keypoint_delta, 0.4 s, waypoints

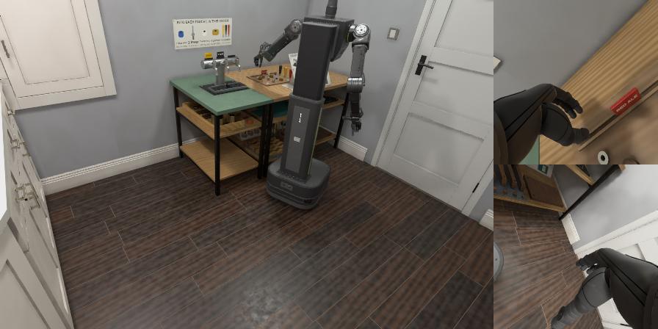R 836 914 1895, 11 98 -16, 45 10 89, 81, tips 13 -10 103, 18 89 104, 3 90 105, -11 90 102, -24 88 86. L 138 651 2633, -2 100 -1, 58 0 -81, 24, tips 13 -21 105, 20 -57 105, 5 -58 105, -8 -34 56, -18 -33 50. Base. Camera 1515, 3 55 84, 100 -5 0

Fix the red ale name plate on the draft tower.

R500500500t500500500i500500500m500500500r500500500l500500500 L556523550503501506508501498t500500499i500500500m500500500r500500500l500500500 B500500500
